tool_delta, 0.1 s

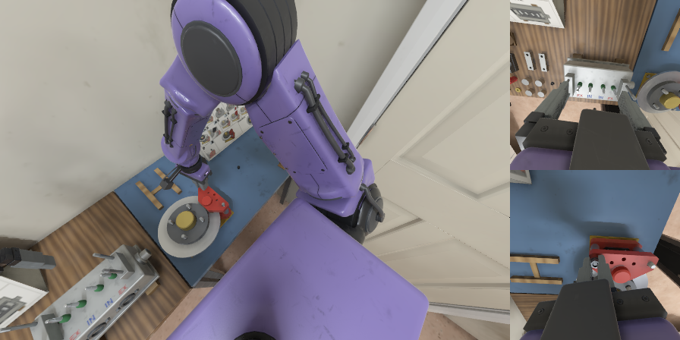R -192 540 297, 0 100 0, 90 1 -44, 14. L -485 415 1, 0 100 0, 70 0 72, 94. Base. Head -46 56. Camera 660, 0 83 56, 100 0 0

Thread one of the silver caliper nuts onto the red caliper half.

R500500501499499548494 L501500500 B500500500 E501500
